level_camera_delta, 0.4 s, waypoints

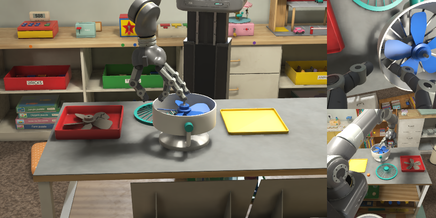R -39 577 1534, 9 100 -2, 98 -9 -17, 32, tips 0 -28 175, 30 110 169, 0 27 178, -30 109 169. Base. Camera 747, 0 38 93, 100 1 0

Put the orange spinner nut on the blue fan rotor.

R539464553500491502515t500492500i500514489m500507500r500515488
